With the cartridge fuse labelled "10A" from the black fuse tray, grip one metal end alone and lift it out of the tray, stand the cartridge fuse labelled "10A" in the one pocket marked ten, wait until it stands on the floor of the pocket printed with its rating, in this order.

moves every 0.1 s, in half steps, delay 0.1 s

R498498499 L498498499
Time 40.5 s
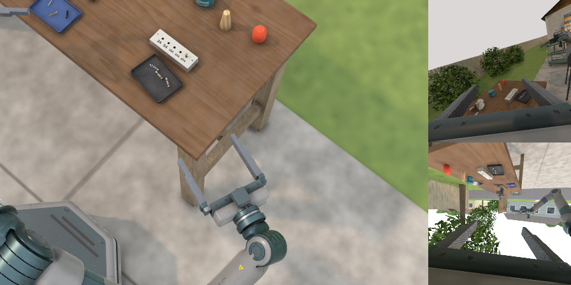C570 R505808358451507587413491451128e486856259 L390812469600507503501517402128e281865421

R494502506498500499500
R493510517497498498494
R484526539494498494500
R476544565492496490487
R467562587487494487500
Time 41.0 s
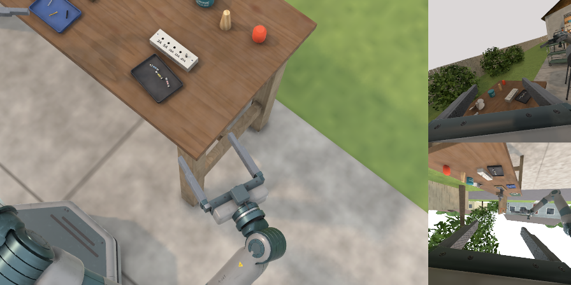C570 R504810362450510586413491451110e487856261 L390812469600507503501517402128e281865421

R461572602486494485485
R458578607484494484500
R458580610482494483485
R458580610481492482500e512504579
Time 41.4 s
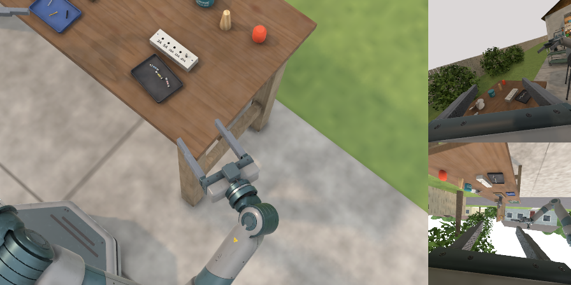C570 R499821377448520583415494448081e489857270 L390812469600507503501517402128e281865421

R459582608481492482483
R458584607481492482500
R458586607481492482482
R458586607481492482500
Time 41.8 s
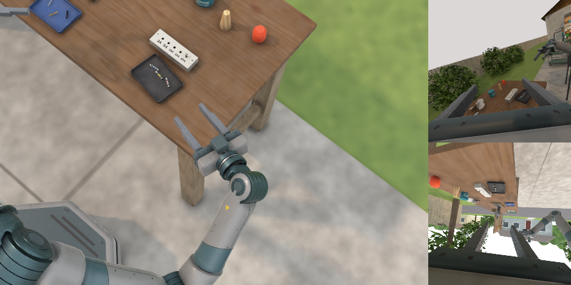C570 R493834394447533578417496445048e490858283 L390812469600507503501517402128e281865421

R459586606479494481479
R460588604479494481500
R461590602479494481490e492498600
R460592599479492481500
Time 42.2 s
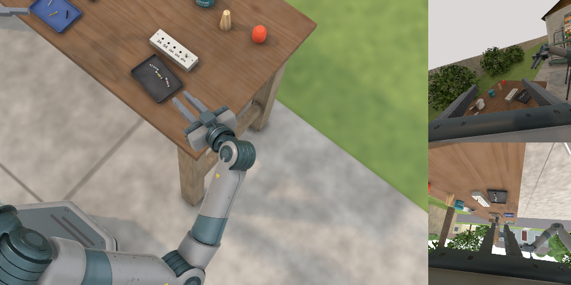C570 R487847411447546572419497442013e490857296 L390812469600507503501517402128e281865421

R458594598479492481500
R459596597480492479500
R460598592482492480500
R463596583484494484500
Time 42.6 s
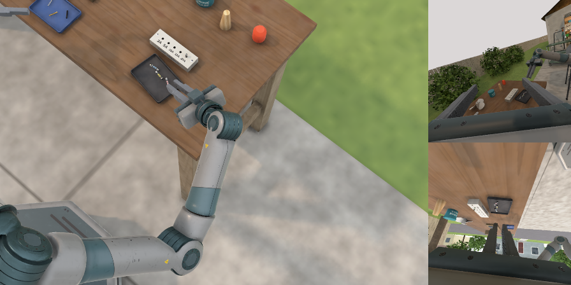C570 R481862426449558563421499438013e488856312 L390813470600507503501517402128e281865421

R466594570488496486500
R471580553490498489500
R477560535e474510540
R486538520
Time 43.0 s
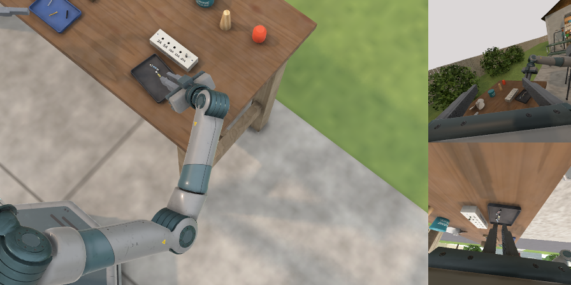C570 R475876437451566557423500436013e484857321 L389813470600507503501517401128e281865421

hold
hold
hold
hold
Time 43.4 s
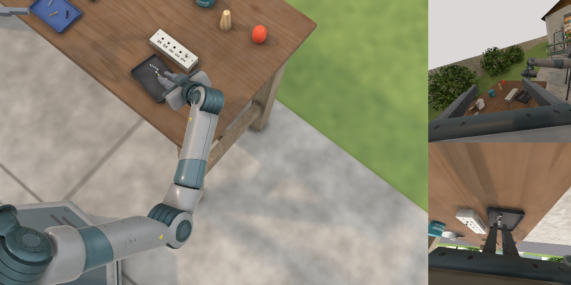C570 R474880439452567557423500436013e483858322 L389812470600507503501517402128e281865421

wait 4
R500496496
hold
hold
hold
R498498499
R494502506
R487506513
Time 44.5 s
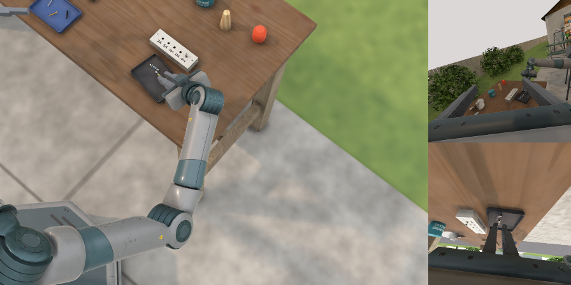C570 R474880439452567557423500436013e482858322 L389812470600507503501517402128e281865421

R483510520500498500500
R482514522
R488518516
R493522508
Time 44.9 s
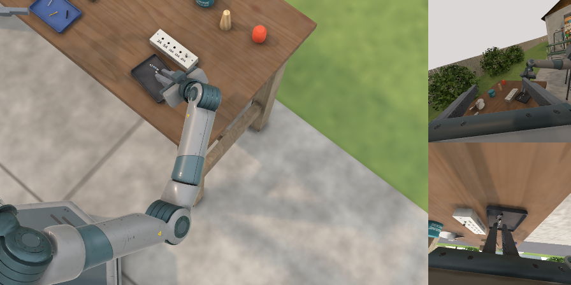C570 R471882443452567556424500435013e481858325 L389813470600507503501517401128e281865421

R496520502
R498516499
hold
hold
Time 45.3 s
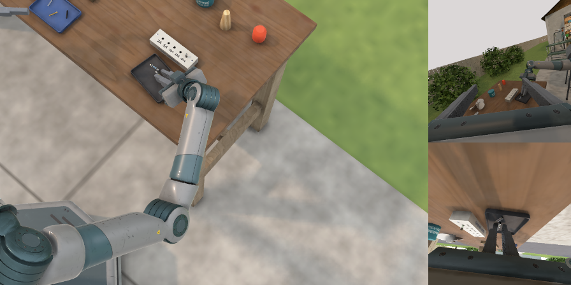C570 R471885443452567557424500435013e480858325 L389812470600507503501517402128e281865421

hold
R499500497500500500496
hold
R499498497500500500497
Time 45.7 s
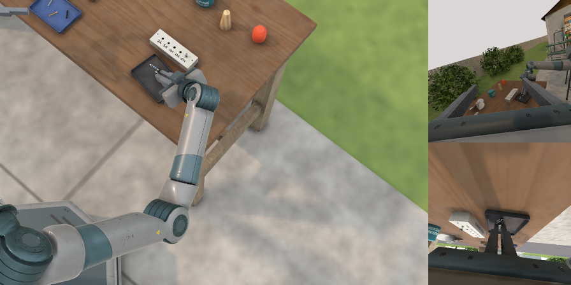C570 R471885443452567557424500435007e480859325 L389813470600507503501517401128e281865421

hold
hold
hold
R501490498
R501482498
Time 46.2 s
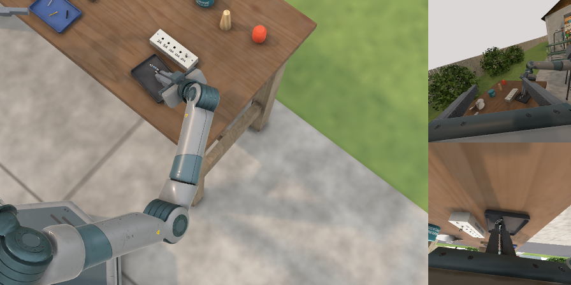C570 R471885443452567557424500435005e480858325 L389813470600507503501517401128e281865421

R502464501
R504448505503498495500
R508434514514488480500
R511428520526474460500e521468519
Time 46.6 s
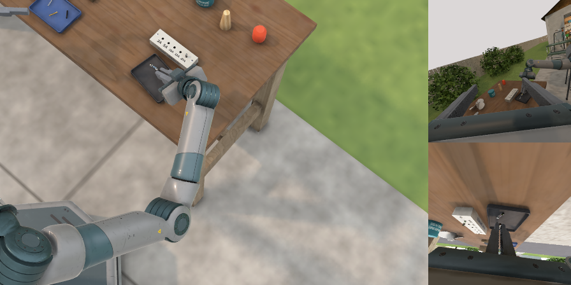C570 R472879444453567557425503434005e482856326 L389813470600507503501517401128e281865421

R513434526537460441500e522468518
R513446529544448426500e522468513
R516458528544442417500e524468510
R514470527543440411500
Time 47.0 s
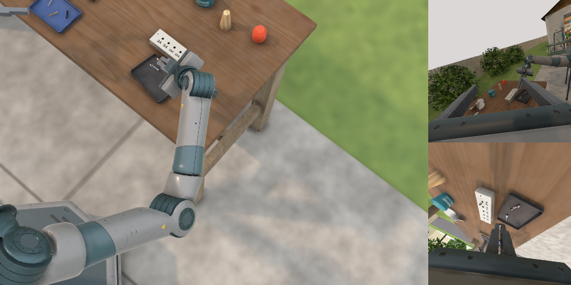C570 R474870449463570561450540423005e486851328 L389812470600507503501517402128e281865421

R514476527539438409500
R513482526534436406500
R513486526530434406500
R514490524525434406500
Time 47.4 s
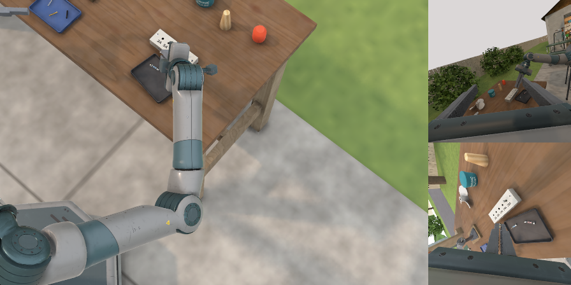C570 R476867453477573565503567426005e490846329 L389813470600507503501517401128e281865421

R514494524521432405500
R514496524518432406500e519460518
R514502524514430406500e517460522
R514506524509430406500e515460523
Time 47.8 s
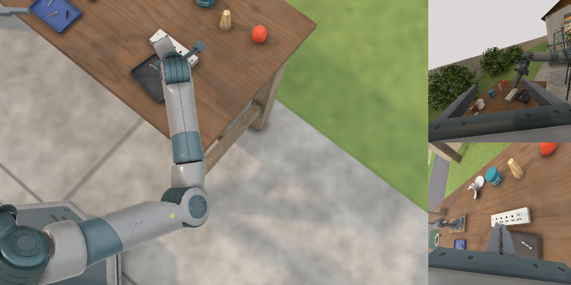C570 R478867457490574566560558444005e493840331 L389812470600507503501517402128e281865421

R515510525506428406500
R515516525503430409500
R515526525502436418500
R513534522498446432500
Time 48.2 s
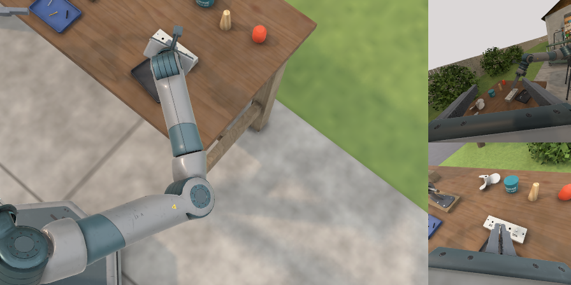C570 R480870462502575566595520475005e496833335 L389813470600507503501517402128e281865421

R508534514499462455500
R505528508
R502518501
R501508498500496496500
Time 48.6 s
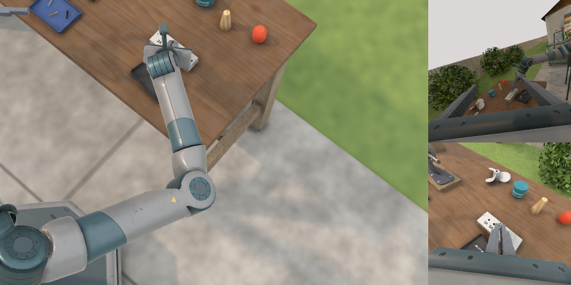C570 R481875464506575566600501491005e496832336 L389813470600507503501517401128e281865421

hold
hold
hold
R501498498
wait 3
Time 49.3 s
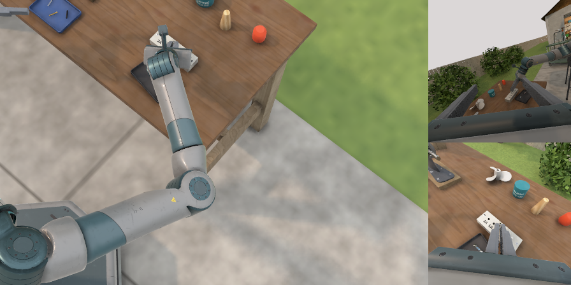C570 R481875464506575566600500492005e496832336 L389813470600507503501517401128e281865421

hold
R501502498
R501504498
R501506498
R501504498
hold
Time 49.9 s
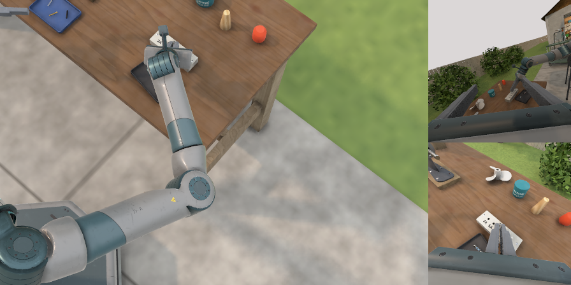C570 R481876464506575566600500492005e495832336 L389813470600507503501517401128e281865421

R499502497
R499502497
hold
R499502497
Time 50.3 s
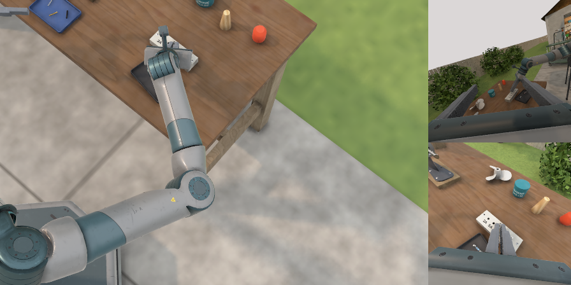C570 R481877464506575566600500492005e495832336 L389813470600507503501517401128e281865421

R499504497
hold
hold
hold
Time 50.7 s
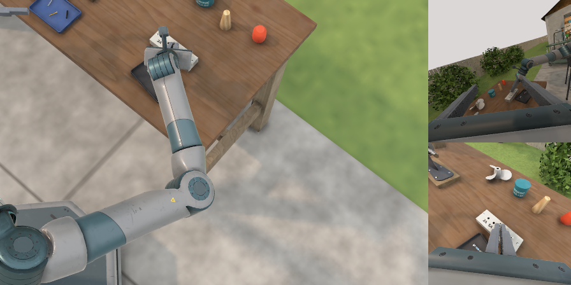C570 R481878464506574566600500492005e495833336 L389813470600507503501517401128e281865421

hold
R502502497
R502506497
R502510497
R499510497
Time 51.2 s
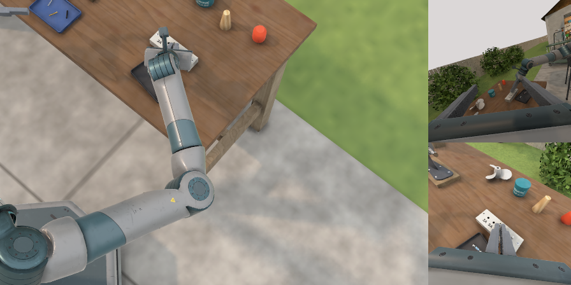C570 R482879464506575566600500492005e495833336 L389813470600507503501517401128e281865421

R499506497
hold
hold
hold
R499498497500500500515
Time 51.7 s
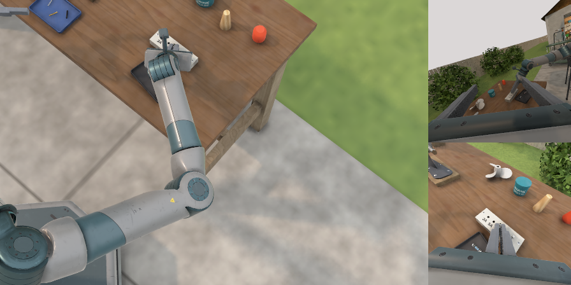C570 R481880464506575566600500492005e495833336 L389813470600507503501517401128e281865421

R501498498500500500509
hold
hold
R499492495
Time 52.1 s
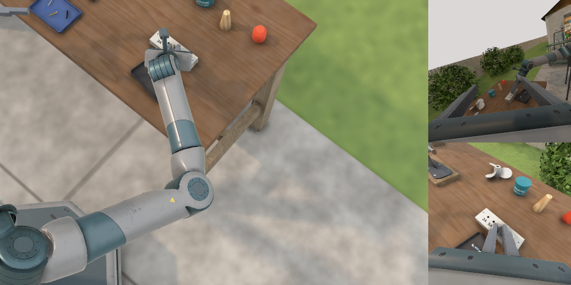C570 R482880465506575566600500492014e495833336 L389813470600507503501517401128e281865421

R499484490
R498466480
R499444467e518486481
R497420454500500500520
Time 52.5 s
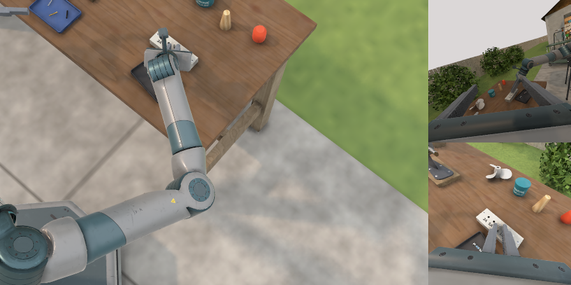C570 R481876463506575566600500492014e496832335 L389813470600507503501517401128e281865421

R497398442
R495394441500500500531
R496402447
R497426459
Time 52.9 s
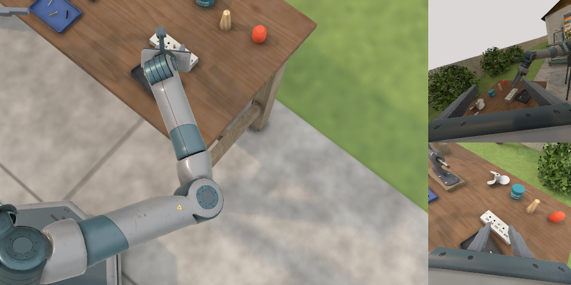C570 R481861454506574567600499491050e502826330 L389812469600507503501517402128e281865421

R497454473
hold
hold
hold
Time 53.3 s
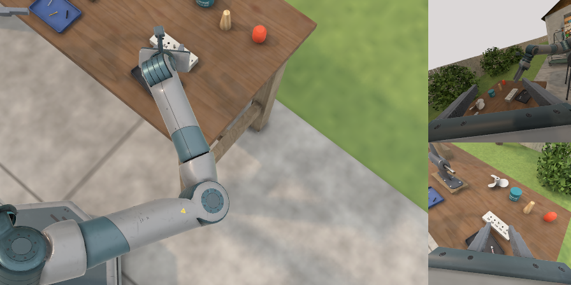C570 R480855451506575566600500491050e504824328 L389813470600507503501517401128e281865421

hold
hold
hold
hold
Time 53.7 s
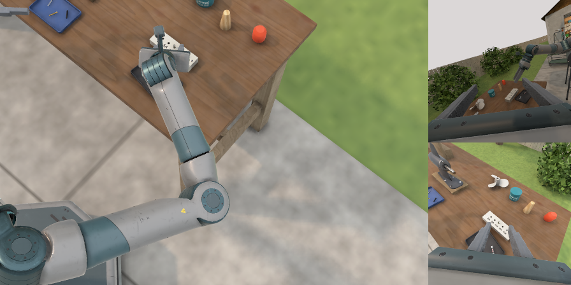C570 R480855451506575566600500491050e504824328 L389812470600507503501517402128e281865421

hold
hold
hold
hold
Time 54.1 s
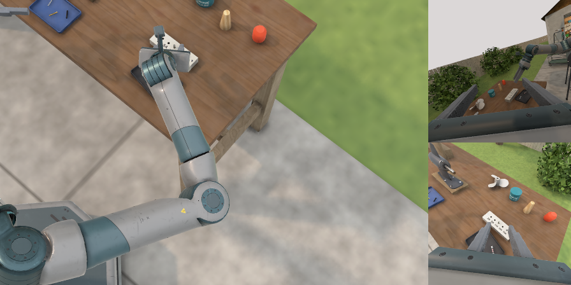C570 R480855451506575566600500491050e504824328 L389813470600507503501517401128e281865421

hold
hold
hold
hold
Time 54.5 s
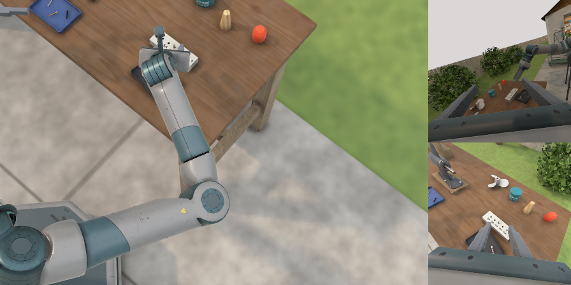C570 R480855451506575566600500491050e504824328 L389813470600507503501517401128e281865421

hold
hold
hold
hold
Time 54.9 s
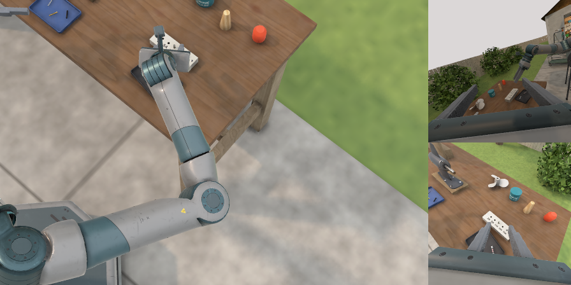C570 R480855451506575566600500491050e504824328 L389813470600507503501517401128e281865421

done
